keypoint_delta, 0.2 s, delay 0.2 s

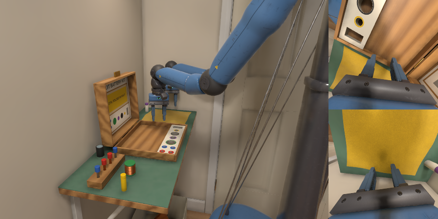R 43 377 1245, 0 100 0, -100 0 -8, 43. L -25 370 987, 0 100 -1, -99 0 -12, 42. Base. Camera 430, 0 31 95, 100 -1 0

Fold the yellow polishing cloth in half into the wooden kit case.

R500518508499500483501500518 L511520554500500519499500483 B500500500
